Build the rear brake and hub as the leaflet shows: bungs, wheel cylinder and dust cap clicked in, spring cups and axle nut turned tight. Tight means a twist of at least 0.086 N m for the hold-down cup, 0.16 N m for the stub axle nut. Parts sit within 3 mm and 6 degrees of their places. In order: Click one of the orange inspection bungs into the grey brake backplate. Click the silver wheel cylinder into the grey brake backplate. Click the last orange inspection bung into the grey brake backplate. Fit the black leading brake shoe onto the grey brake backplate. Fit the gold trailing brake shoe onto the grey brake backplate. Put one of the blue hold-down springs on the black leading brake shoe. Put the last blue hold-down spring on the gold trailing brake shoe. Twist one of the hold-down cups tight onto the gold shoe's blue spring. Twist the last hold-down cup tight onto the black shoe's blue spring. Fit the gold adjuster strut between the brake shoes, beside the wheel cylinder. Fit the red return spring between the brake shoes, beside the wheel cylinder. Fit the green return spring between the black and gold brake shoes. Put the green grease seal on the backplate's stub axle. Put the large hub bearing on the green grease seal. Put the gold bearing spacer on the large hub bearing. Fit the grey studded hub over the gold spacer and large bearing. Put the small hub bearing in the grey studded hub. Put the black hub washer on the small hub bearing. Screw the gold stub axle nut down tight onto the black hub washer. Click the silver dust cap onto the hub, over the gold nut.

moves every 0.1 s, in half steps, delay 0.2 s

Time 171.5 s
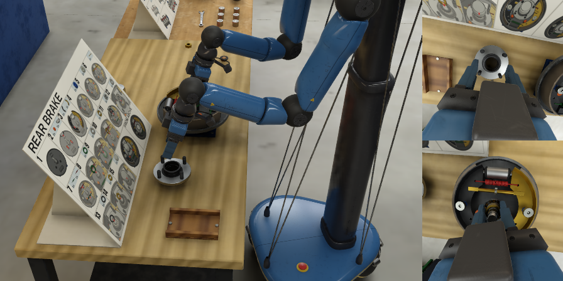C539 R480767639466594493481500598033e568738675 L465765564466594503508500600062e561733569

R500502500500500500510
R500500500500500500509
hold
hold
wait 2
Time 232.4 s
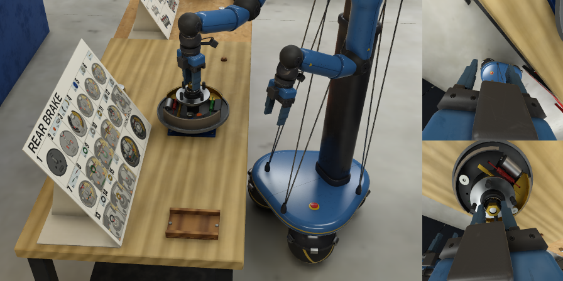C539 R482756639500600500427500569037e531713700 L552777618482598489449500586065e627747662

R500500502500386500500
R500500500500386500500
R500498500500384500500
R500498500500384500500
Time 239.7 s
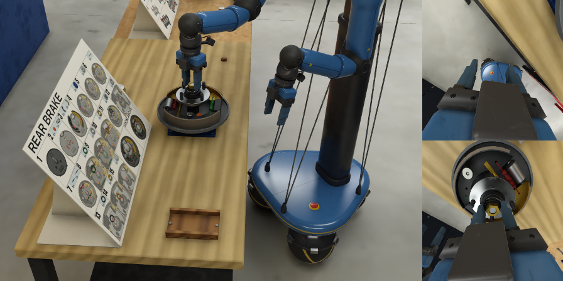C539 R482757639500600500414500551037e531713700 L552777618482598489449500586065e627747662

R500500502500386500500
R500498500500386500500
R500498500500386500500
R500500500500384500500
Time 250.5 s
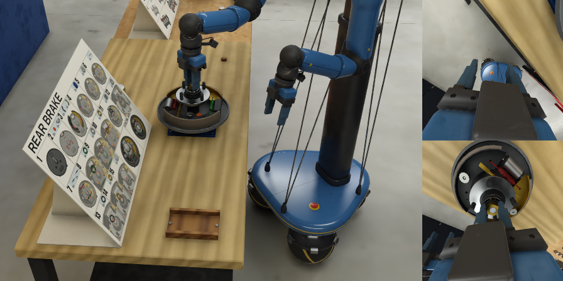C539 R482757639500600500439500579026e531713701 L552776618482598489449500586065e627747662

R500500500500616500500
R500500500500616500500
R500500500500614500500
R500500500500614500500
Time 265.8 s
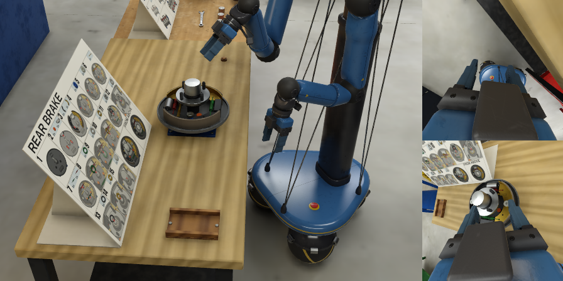C539 R493740660435567464479530593067e554767720 L552807618482598489449500586065e627777662

hold
hold
hold
hold
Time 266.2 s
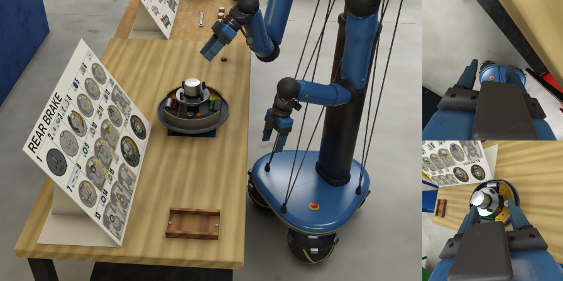C539 R492740660435567464479530593067e554767720 L552807618482598489449500586065e627777662

hold
hold
hold
hold
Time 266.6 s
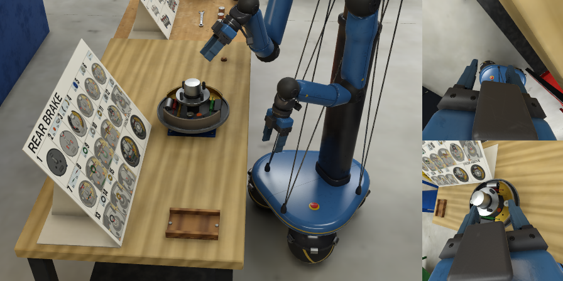C539 R492740660435567464479530593067e554767720 L552807618482598489449500586065e627777662

done
